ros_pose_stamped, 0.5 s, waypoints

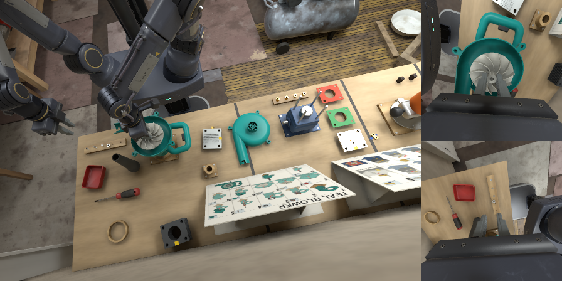R 308 -271 242, 0 0 -100, -99 12 0, 22. L 371 -5 197, 0 0 -100, 98 18 0, 21. Base. Camera 714 242 888, -36 -3 -93, 19 98 -10
right_pose: {position: {x: 0.3084, y: -0.2711, z: 0.2418}, orientation: {x: 0.664, y: -0.748, z: 0.001, w: 0.000}}
right_gripper: {position: 0.0219}
left_pose: {position: {x: 0.3709, y: -0.0046, z: 0.1973}, orientation: {x: 0.641, y: 0.767, z: 0.000, w: 0.002}}
left_gripper: {position: 0.0207}
base: {forward: 0.0000, left: 0.0000, turn_left: 0.000}

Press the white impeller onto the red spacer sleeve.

right_pose: {position: {x: 0.3083, y: -0.2712, z: 0.2419}, orientation: {x: 0.664, y: -0.748, z: 0.001, w: 0.000}}
left_pose: {position: {x: 0.3711, y: -0.0040, z: 0.1743}, orientation: {x: 0.641, y: 0.767, z: 0.000, w: 0.003}}
left_gripper: {position: 0.0004}
base: {forward: 0.0002, left: 0.0002, turn_left: 0.000}
